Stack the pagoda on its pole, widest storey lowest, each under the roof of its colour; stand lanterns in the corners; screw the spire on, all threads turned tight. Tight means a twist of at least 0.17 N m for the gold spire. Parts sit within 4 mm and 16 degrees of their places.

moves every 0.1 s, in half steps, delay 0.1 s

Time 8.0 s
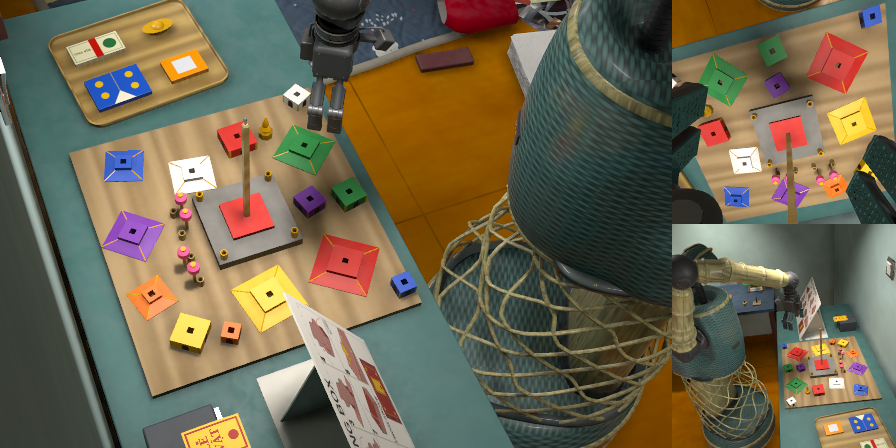C555 R526786499500600500485500401112e589680590

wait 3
Re497494499
hold
Re495490497
R500502500e494488496
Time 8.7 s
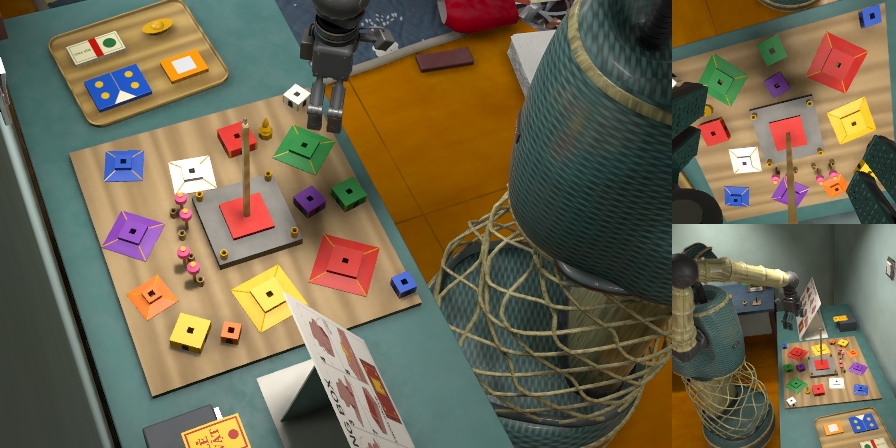C555 R526786499500600500485500401112e588679590

Re492484496
Re492484494
Re492482494
Re490480495
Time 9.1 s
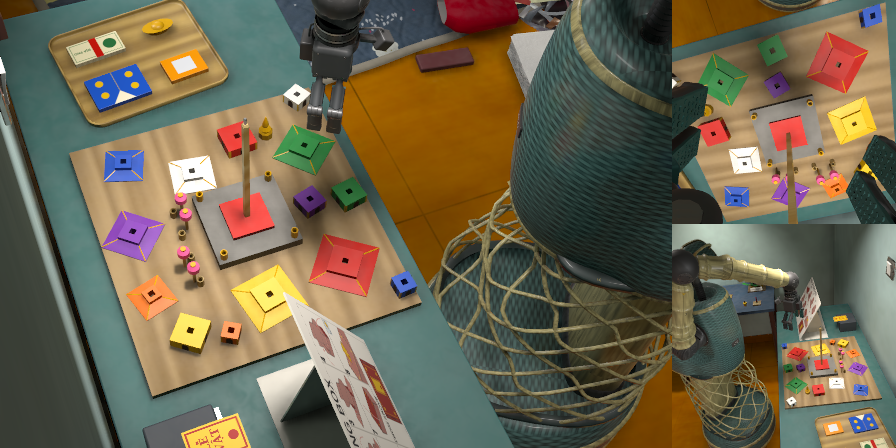C555 R526786499500600500485500401112e587676589

Re489478493
Re489476491
Re487474492
R500502500e486474490
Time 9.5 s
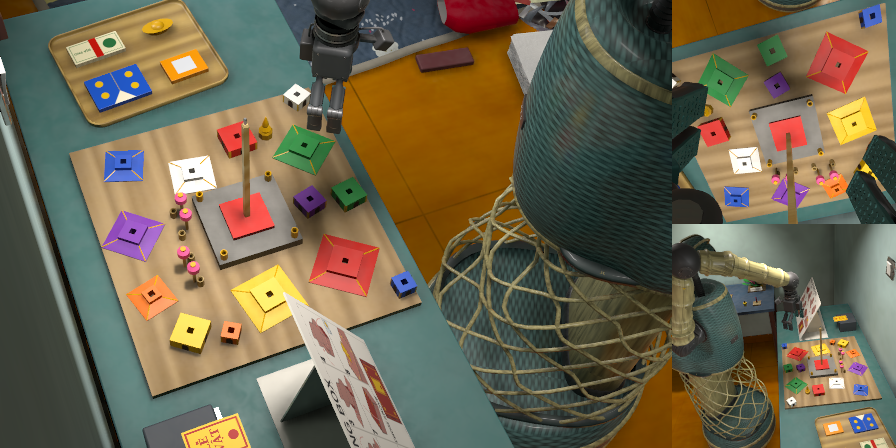C555 R526786499500600500485500401112e585671588

Re486472488
Re484470489
Re484468489
R501500497e483468487
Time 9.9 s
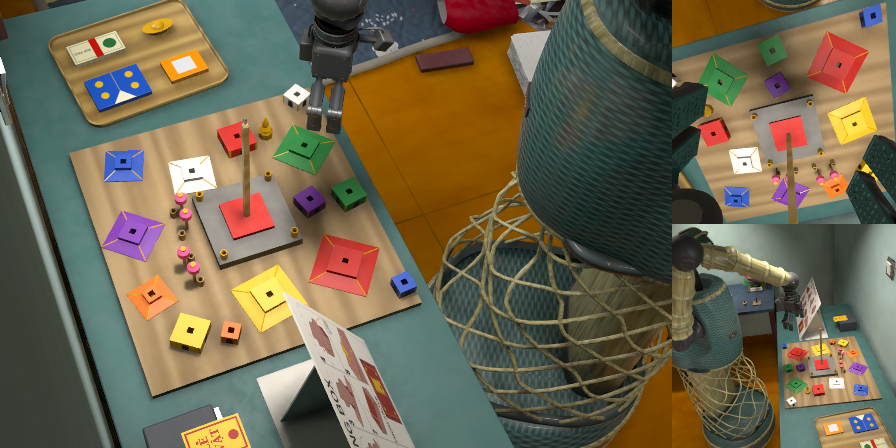C555 R526786499500600500485500401112e581665586

Re482468485
Re482468485
Re482468485
Re482468485
